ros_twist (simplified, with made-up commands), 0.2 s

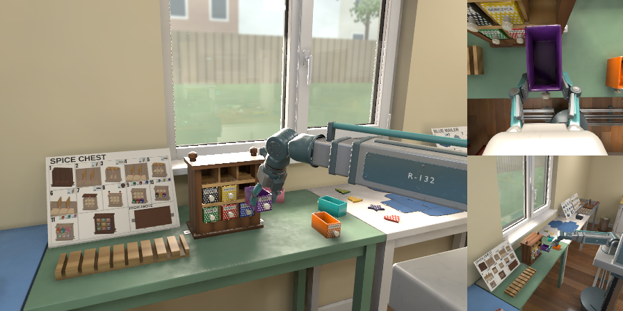R 617 261 955, 50 2 -87, 4 -100 0, 53. Base. Camera -250 652 1318, 92 -31 -23, -32 -95 0

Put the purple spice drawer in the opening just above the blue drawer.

twist: {linear: {x: 0.044, y: 0.003, z: -0.003}, angular: {x: -0.01, y: 0.01, z: -0.02}}
gripper: {position: 0.044}
cmd_vel: {linear: {x: 0.000, y: 0.000}, angular: {z: 0.00}}
